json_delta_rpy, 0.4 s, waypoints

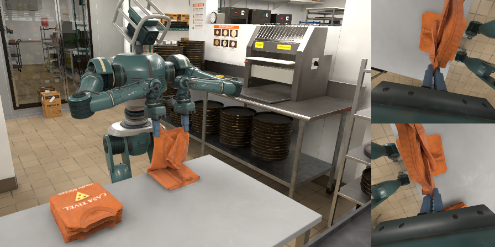R 348 -76 221, 16 0 -99, 99 1 16, 4. L 343 75 219, 15 0 -99, -99 -2 -15, 5. Base. Camera 1412 -633 675, -79 52 -32, 55 84 2

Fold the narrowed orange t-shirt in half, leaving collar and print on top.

{"right": {"position": {"x": -29.8, "y": 2.4, "z": 30.8}, "rotation": {"roll": 0.0, "pitch": 5.4, "yaw": 0.1}, "grip": 0.01}, "left": {"position": {"x": -30.2, "y": 2.7, "z": 30.9}, "rotation": {"roll": -0.5, "pitch": 5.2, "yaw": -0.1}, "grip": 0.01}, "base": {"forward": -0.2, "left": 0.0, "turn_left": 0.0}}
